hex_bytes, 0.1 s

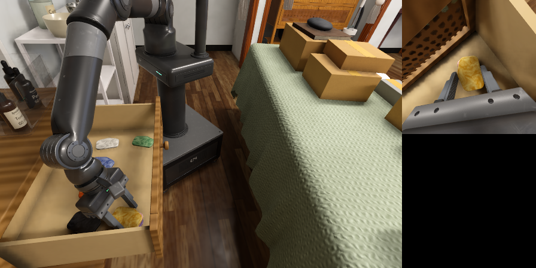R -170 513 264, 38 92 -12, -28 -1 -96, 54. Camera 543, 3 65 76, 100 -5 0

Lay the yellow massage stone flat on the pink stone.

800800800800800800459
